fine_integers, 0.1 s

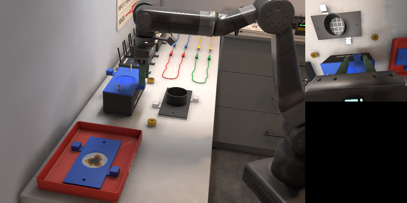R 338 478 975, 0 0 -100, -86 51 0, 44. Base. Camera -682 848 1483, 81 -32 -48, -35 -94 5
33791,47834,97466,-15505,27315,-41,4405,0,0,0

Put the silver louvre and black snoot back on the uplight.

33651,44523,98703,-15509,27317,-43,4405,-19,-8,1
